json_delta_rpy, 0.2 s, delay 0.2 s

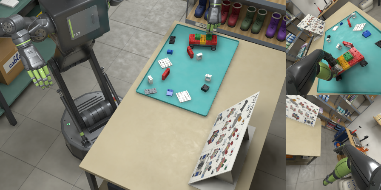R 368 -325 1263, 0 0 -100, 100 0 0, 96, tips 15 -12 123, 21 106 124, 4 106 125, -13 107 122, -28 104 102. L 300 673 918, 2 -4 -100, -73 68 -4, 14, tips 15 -32 124, 24 -62 125, 6 -61 125, -10 -43 56, -22 -42 51. Base. Camera 1391 -532 2323, -52 34 -78, 58 81 -3

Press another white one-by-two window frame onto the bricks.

{"left": {"position": {"x": 1.1, "y": -0.7, "z": 13.2}, "grip": 0.24, "index": {"index_x": 0.0, "index_y": 1.0, "index_z": 0.0}, "ring": {"ring_x": 0.0, "ring_y": 0.1, "ring_z": 1.7}, "little": {"little_x": 0.0, "little_y": 0.2, "little_z": 2.4}}}
